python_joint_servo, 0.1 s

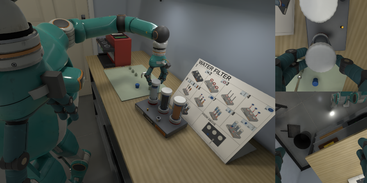R joints 101 109 -51 132 129 -104 -35, 260 -319 350, 0 0 -100, 0 100 0, 126, tips 0 -75 146, 12 74 147, -12 74 147. L joints 88 66 -66 101 -86 91 -94, 481 225 168, 0 -1 -100, -85 -52 0, 43, tips 0 31 145, 12 -31 146, -12 -28 146. Torso joints 467. Base. Camera 398 -478 571, 0 83 -56, 100 4 5
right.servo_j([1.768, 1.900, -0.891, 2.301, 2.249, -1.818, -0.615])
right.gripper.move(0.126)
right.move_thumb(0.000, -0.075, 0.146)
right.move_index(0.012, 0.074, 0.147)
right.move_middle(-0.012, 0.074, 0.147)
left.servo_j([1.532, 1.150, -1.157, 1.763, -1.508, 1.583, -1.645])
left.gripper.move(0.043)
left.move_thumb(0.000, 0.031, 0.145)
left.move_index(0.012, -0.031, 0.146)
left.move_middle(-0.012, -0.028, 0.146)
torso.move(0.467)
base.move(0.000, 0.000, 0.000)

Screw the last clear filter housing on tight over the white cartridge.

right.servo_j([1.767, 1.902, -0.892, 2.300, 2.248, -1.817, -0.618])
left.servo_j([1.527, 1.139, -1.144, 1.757, -1.520, 1.593, -2.096])
left.gripper.move(0.029)
left.move_thumb(0.000, 0.006, 0.137)
left.move_index(0.012, -0.010, 0.141)
left.move_middle(-0.012, -0.010, 0.141)
